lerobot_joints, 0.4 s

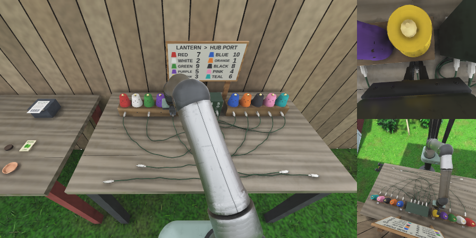R joints -23 52 -9 75 4 39 15, 702 184 48, 26 0 -96, 0 -100 0, 12. Torso joints 490. Base. Head 0 46. Camera 13 150 703, 70 0 -72, 0 -100 0
{"j1.pos": -22.6, "j2.pos": 51.7, "j3.pos": -9.4, "j4.pos": 75.4, "j5.pos": 4.1, "j6.pos": 38.8, "j7.pos": 14.7, "grip.pos": 11, "t1.pos": 490.4, "forward.pos": 0.0, "left.pos": 0.0, "turn_left.pos": 0.0, "pan.pos": 0.0, "tilt.pos": 45.8}

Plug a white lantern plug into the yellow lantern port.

{"j1.pos": -22.6, "j2.pos": 51.6, "j3.pos": -9.4, "j4.pos": 75.6, "j5.pos": 4.1, "j6.pos": 38.7, "j7.pos": 14.8, "grip.pos": 24, "t1.pos": 490.5, "forward.pos": 0.0, "left.pos": 0.0, "turn_left.pos": 0.0, "pan.pos": 0.0, "tilt.pos": 45.8}
